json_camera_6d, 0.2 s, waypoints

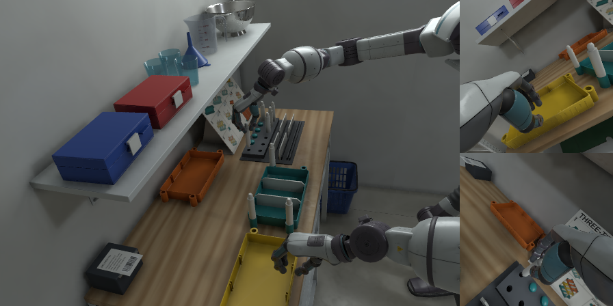R 73 -108 1485, 11 82 56, -99 11 3, 9, tips 22 42 153, 34 69 154, 8 74 154. L 167 308 940, -21 75 62, 93 35 -11, 20, tips 21 -38 153, 34 -78 155, 9 -79 155. Base. Camera 883, -12 -82 -55
{"right": {"position": [0.073, -0.108, 1.485], "rotation": [0.036, 0.558, -0.829, -0.993, 0.113, 0.032], "gripper": 0.009, "thumb": [0.022, 0.042, 0.153], "index": [0.034, 0.069, 0.154], "middle": [0.008, 0.074, 0.154]}, "left": {"position": [0.167, 0.308, 0.940], "rotation": [0.302, -0.557, 0.774, 0.929, 0.354, -0.108], "gripper": 0.020, "thumb": [0.021, -0.038, 0.153], "index": [0.034, -0.078, 0.155], "middle": [0.009, -0.079, 0.155]}, "base": [0.000, 0.000, 0.000]}

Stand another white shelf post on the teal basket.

{"right": {"position": [0.074, -0.114, 1.479], "rotation": [0.036, 0.558, -0.829, -0.993, 0.113, 0.033], "gripper": 0.000, "thumb": [0.024, 0.066, 0.144], "index": [0.031, 0.057, 0.150], "middle": [0.008, 0.061, 0.148]}, "left": {"position": [0.167, 0.307, 0.940], "rotation": [0.302, -0.557, 0.774, 0.929, 0.354, -0.108], "gripper": 0.020, "thumb": [0.021, -0.038, 0.153], "index": [0.034, -0.078, 0.154], "middle": [0.009, -0.078, 0.155]}, "base": [0.000, 0.000, 0.000]}
